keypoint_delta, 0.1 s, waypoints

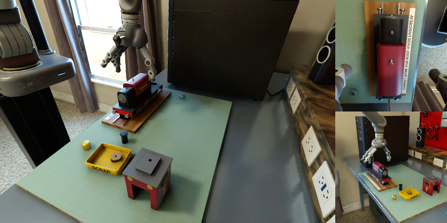R -130 257 674, -4 100 2, -91 -4 42, 137, tips 0 -82 177, 30 125 157, 0 79 179, -30 125 157. Base. Camera 456, 1 55 83, 100 -2 0

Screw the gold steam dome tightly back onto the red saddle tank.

R478490459467498480541502524t500509500i500500500m500487500r500499500 B500500500
